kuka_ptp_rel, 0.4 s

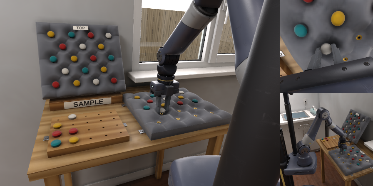R joints -21 39 95 0 45 0, 458 156 32, 0 0 -100, 36 -93 0, 28. Torso joints 542. Base. Camera -195 273 359, 93 -2 -37, -1 -100 5

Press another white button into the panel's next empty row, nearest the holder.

PTP_REL {A1 -0.01, A2 0.06, A3 -0.07, A4 -0.04, A5 0.06, A6 0.03}
GRIP(34.4)
